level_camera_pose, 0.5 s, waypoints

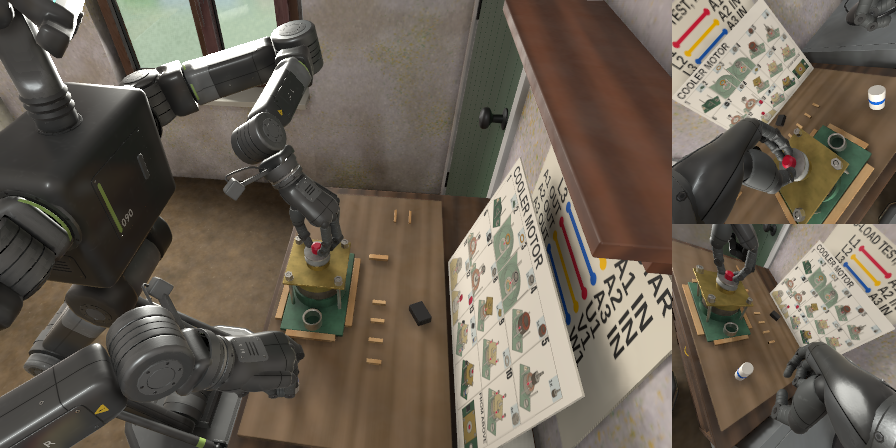R -112 580 275, -1 100 0, 89 1 45, 9, tips 17 30 106, 18 65 108, 6 43 74, -10 40 66, -21 39 59. L -57 596 548, 0 100 0, -88 0 47, 15, tips 15 -32 125, 24 -62 125, 6 -62 125, -10 -40 66, -21 -39 60. Base. Camera 744, -2 70 71, 100 3 0
R472645319499600500589501545009t500500500i500500500m500500500r500500500l500500500 L486649387500600500412500547015t500500500i500500500m500500500r500500500l500500500 B500500500

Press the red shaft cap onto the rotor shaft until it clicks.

R472645319500600500589501545009i501501500 L486649387500600500412500547000t500496499i499501500m500502500r500500497l500500498
